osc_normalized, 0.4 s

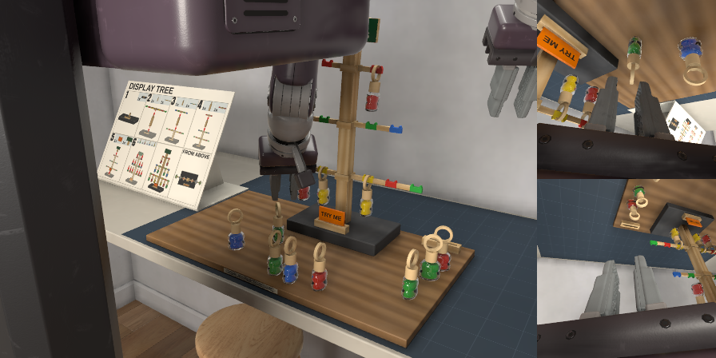R 357 -284 327, 43 26 -86, -49 87 2, 21. L 358 72 131, 37 35 -86, -68 73 0, 23. Base. Camera -295 -415 432, 74 59 -32, 62 -78 -1

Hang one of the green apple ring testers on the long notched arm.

[0.000, 0.000, 0.000, 0.000, 0.000, 0.000, 0.55, -0.077, -0.049, -0.021, -0.006, -0.007, 0.151, 0.50, 0.000, 0.000, 0.000]
